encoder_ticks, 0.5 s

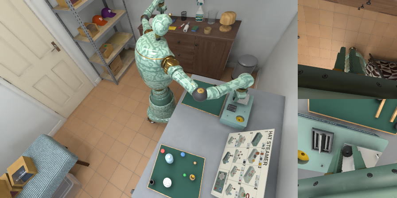R joints 79 85 -69 84 -128 112 165, 412 -584 110, 0 0 -100, 39 92 0, 24. L joints 89 85 -55 70 143 -153 -95, 364 660 233, -1 0 -100, 62 -78 -1, 11. Torso joints 320. Base. Camera -218 -971 1072, 4 58 -81, 92 -33 -19
2944,3014,1260,3007,589,3320,3930,24,3061,3013,1424,2839,3680,305,967,11,320,0,0,2048

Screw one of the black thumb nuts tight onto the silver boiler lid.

2944,3011,1259,3004,586,3325,3922,39,3061,3013,1424,2839,3680,305,966,11,320,0,0,2048
